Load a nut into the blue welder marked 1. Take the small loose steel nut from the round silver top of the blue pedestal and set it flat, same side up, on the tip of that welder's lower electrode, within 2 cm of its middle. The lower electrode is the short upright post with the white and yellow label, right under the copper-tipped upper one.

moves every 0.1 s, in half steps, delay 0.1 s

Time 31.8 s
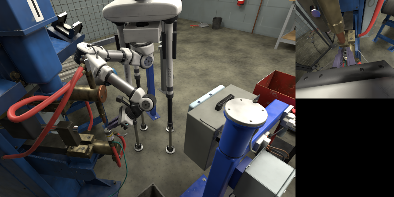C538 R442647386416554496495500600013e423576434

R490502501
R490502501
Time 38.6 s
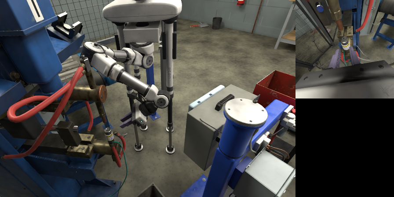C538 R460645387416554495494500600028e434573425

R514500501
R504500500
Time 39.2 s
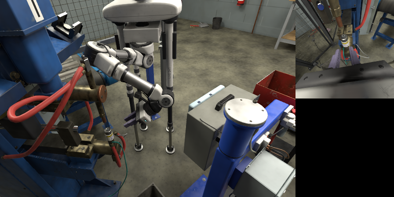C538 R463645387416555496495500600028e438572422

hold
hold
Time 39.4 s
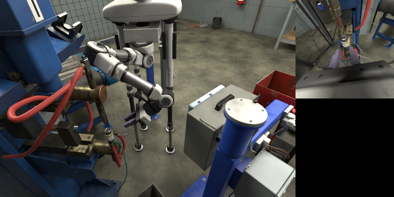C538 R463645387416555496495500600028e438572422

hold
hold
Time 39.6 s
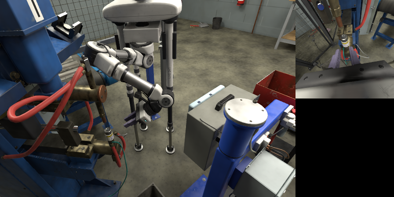C538 R463645387416555496495500600028e438572422

done
